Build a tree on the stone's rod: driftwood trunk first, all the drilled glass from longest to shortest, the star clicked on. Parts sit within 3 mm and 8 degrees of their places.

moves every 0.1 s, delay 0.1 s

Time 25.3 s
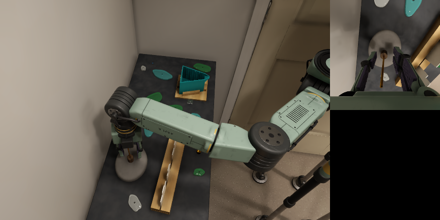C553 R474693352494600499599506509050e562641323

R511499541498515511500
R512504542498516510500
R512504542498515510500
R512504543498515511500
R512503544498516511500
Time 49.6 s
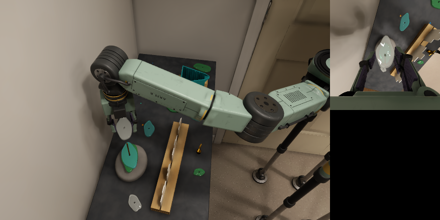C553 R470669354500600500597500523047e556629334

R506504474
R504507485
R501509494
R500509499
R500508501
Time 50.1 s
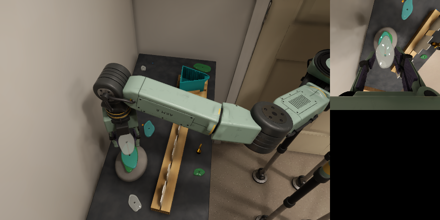C553 R472673346500600500597500523047e559631330

hold
R500501500
hold
hold
R500505500
R500512500
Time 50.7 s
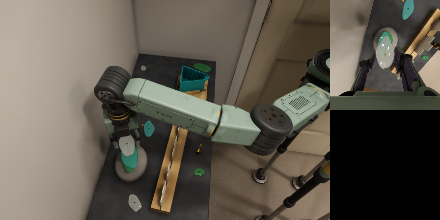C553 R472675346500600500597500523047e559632329

R500523500
R500529500
R500530500
R500525500
R500518500
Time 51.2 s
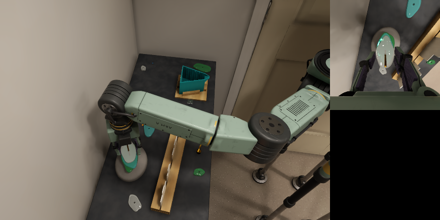C553 R472687346500600500597500523047e559637327

R500511500500500500516
R500506500
hold
hold
hold
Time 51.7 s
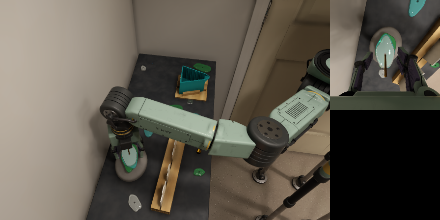C553 R472692346500600500597500523064e559639326

hold
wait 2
R501493501
R503485504501499500494
R510479515502497501500
R518478527504494501500
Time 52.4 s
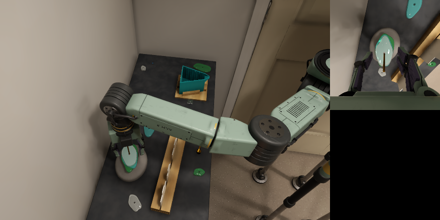C553 R473687348500600501597500524061e560638326

R524482537505492501500
R528488544506490501500
R531491548506490501500
R532491549507490501500
R531491547507490501500
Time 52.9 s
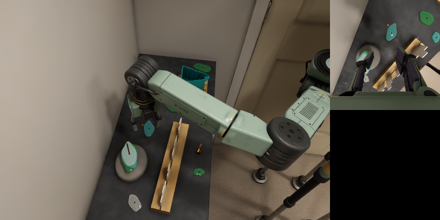C553 R488679372495599510591500541058e568633320

R531491547507490501500
R531491548507490501500
R531491547507490501500
R530491547507490501500
R530491547507490501500
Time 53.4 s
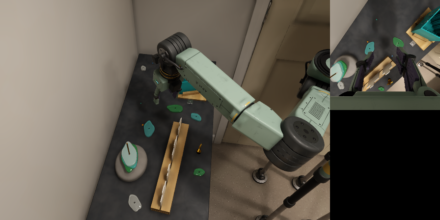C553 R504674397489597520582497557058e571628318

R531491548507490501500
R531491548506490501500e493499506
R531491548507490501500e487505509
R531494549507490501500e486502512
R531498548507489501500e483504514
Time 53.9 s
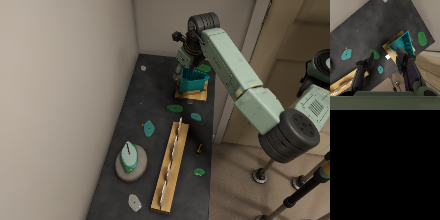C553 R521670422482594528570492571058e567626323

R531502549507489502500e482500518
R529509546507489502500e483497520
R530516545508488502500e478505524
R528523542508488502500e477507526
R525528540508489502500
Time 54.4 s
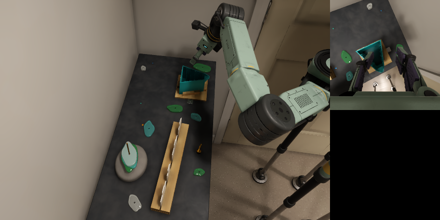C553 R536676447471589535554485583058e556627335

R523534536507489501500e477507532
R520535530506490501500e474519533
R515533524506492501500e478521529
R511528518505493501500
R508521511503495501500
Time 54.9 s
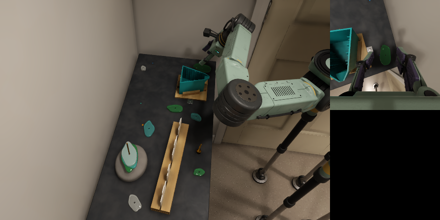C553 R546693462463585539539477589058e545633351

R505513506502497501500
R502506503
hold
hold
hold
R499502500497500498500
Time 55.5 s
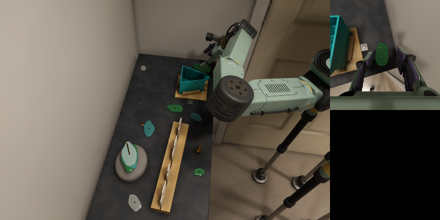C553 R547697464461584539537475589058e543634354

R498505501495500495500
R498508502491501492500
R497509502488501489500
R497509503487501488500
R498510503487501487500
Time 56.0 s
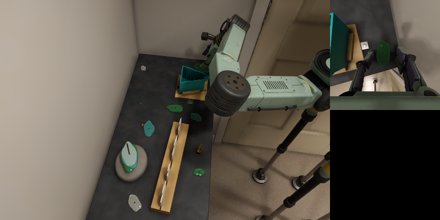C553 R546700465473593527535484592058e541634362

R498511503487501487500
R497511503487501487500
R498510503488501489500
R498510502489501491500
R499511501493500494500
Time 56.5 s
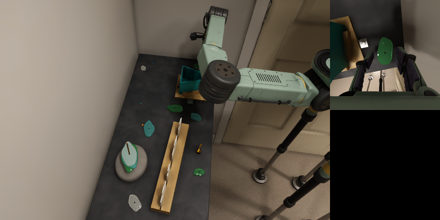C553 R545705466494600507535496594058e538637373

R499512500497500497477
R499508500
R500504500
hold
hold
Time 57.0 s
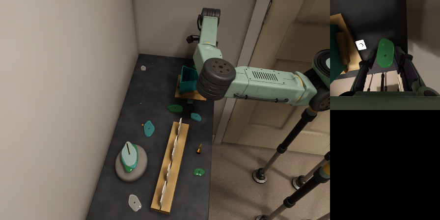C553 R545710466500600500536500593045e537639377

hold
R500493500500500500496
R500484500
R500470500500502500500
R500458500500505500500
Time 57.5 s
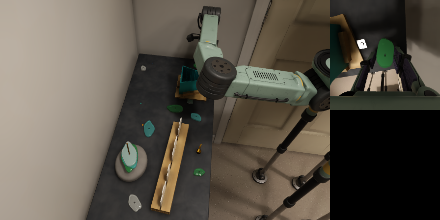C553 R545705466500600500536500593044e538636376

R500450500500507500500
R499446499500508500500
R495447494499510500500
R490450487499511500500
R482463475500512500500
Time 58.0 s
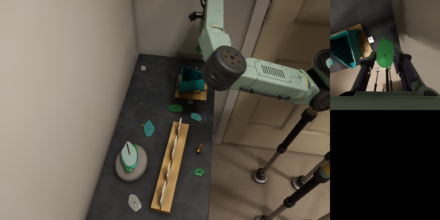C553 R543678465500600500550500587044e542625374

R473474464500512500500
R468487457499511500500
R467496456499509500500e504512466
R466500455499509500500
R467501456500509500500
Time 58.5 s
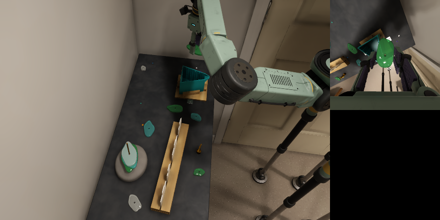C553 R530668447499600500565500576044e544627359

R467500456500509500500
R466500455499509500500e512502472
R467500456499509500500e515494475
R466500455499509500500
R467500456500509501500
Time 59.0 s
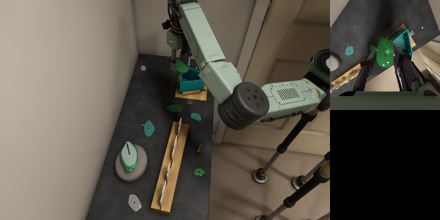C553 R511669421500600500577499563044e551630342

R466501455500509501500
R467500456500509500500e509498487
R467500456499509500500e510491490
R467499456499509501500
R467499456500509501500
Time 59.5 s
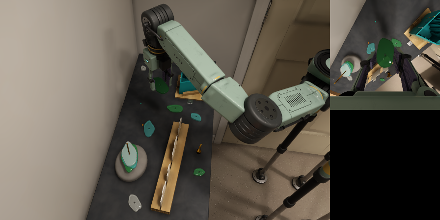C553 R493669397501600500587499549044e555630335

R467500456500509501500
R467501457499509501500
R468500458499509501500
R469500460500508501500
R475500467500507501500
